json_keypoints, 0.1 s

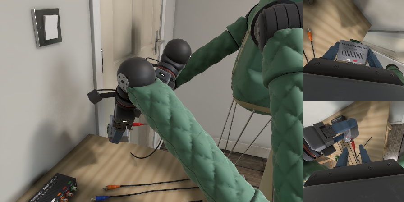R 422 397 162, 28 61 -74, 20 -79 -58, 34. L 484 456 123, 38 -28 -88, 32 -85 41, 79. Camera 223 994 473, 26 -88 -41, -95 -31 5
{"right": {"points": [387.8, 323.4, 251.1, 416.6, 418.2, 178.1, 427.1, 375.5, 146.8]}, "left": {"points": [438.8, 489.8, 228.2, 500.5, 413.4, 143.2, 468.5, 497.9, 102.1]}}

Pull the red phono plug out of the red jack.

{"right": {"points": [390.3, 328.2, 245.6, 419.1, 422.9, 172.6, 429.6, 380.2, 141.3]}, "left": {"points": [438.9, 489.9, 228.4, 499.0, 417.7, 141.3, 470.2, 493.7, 104.2]}}
